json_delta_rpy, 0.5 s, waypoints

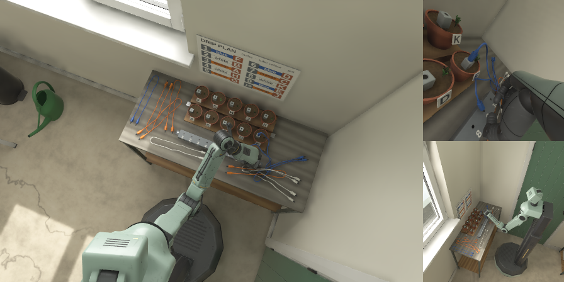R 553 -192 60, -13 -3 -99, 19 -98 0, 12, tips 22 34 129, 23 78 130, 8 52 90, -13 49 80. Base. Camera 231 -148 1519, 22 10 -97, 38 -92 0

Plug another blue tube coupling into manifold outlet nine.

{"arm": {"position": {"x": 26.1, "y": 3.8, "z": -22.7}, "rotation": {"roll": -0.3, "pitch": 0.9, "yaw": 1.0}, "thumb": {"thumb_x": 0.0, "thumb_y": -0.2, "thumb_z": 0.0}, "index": {"index_x": 0.0, "index_y": -0.1, "index_z": 0.0}, "middle": {"middle_x": 0.0, "middle_y": 0.0, "middle_z": -0.7}, "ring": {"ring_x": 0.0, "ring_y": 0.0, "ring_z": 0.1}}}
